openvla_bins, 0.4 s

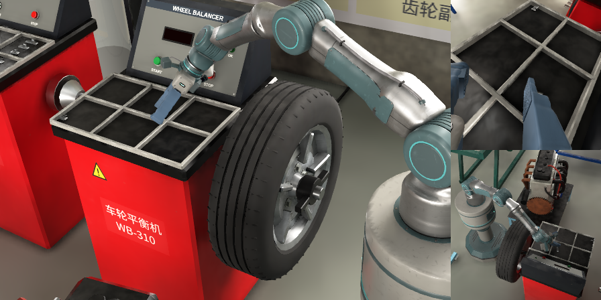R -182 -124 1887, -60 65 47, 12 -51 85, 90. Camera 1833, -7 -79 -61

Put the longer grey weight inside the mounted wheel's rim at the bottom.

132 94 139 160 123 120 142
